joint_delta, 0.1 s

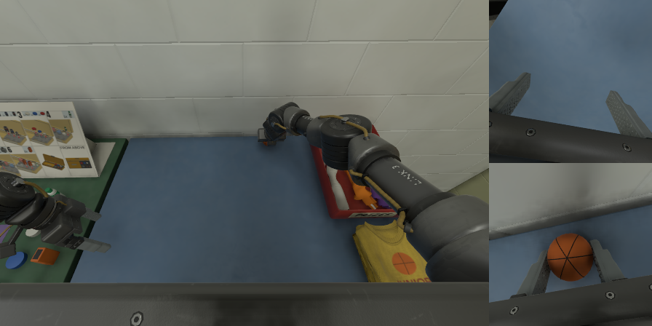R joints 70 -1 -106 32 -40 -15 121, 744 -110 825, 50 1 -87, 3 -100 0, 54. L joints 50 86 -63 140 -69 0 93, 282 378 986, 1 -31 -95, 75 63 -20, 105. Torso joints 825. Base. Head 0 54. Camera 123 0 1511, 58 0 -81, 0 -100 0

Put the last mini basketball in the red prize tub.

R507514505535492485511495 E500500
